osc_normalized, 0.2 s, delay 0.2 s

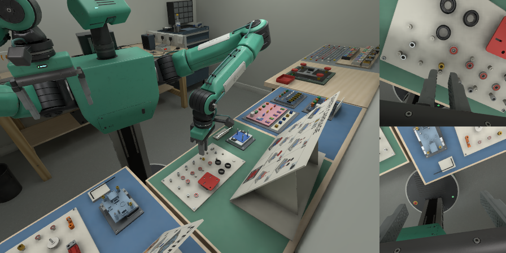R 363 -178 341, 0 0 -100, 0 -100 0, 110. L 443 191 62, 0 -1 -100, 50 -87 0, 18. Camera 891 -115 556, -71 40 -58, 52 85 -5

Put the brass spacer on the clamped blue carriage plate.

[0.000, 0.000, 0.000, 0.000, 0.000, 0.000, -1.00, 0.001, 0.004, -0.101, 0.000, 0.000, 0.000, 0.68]
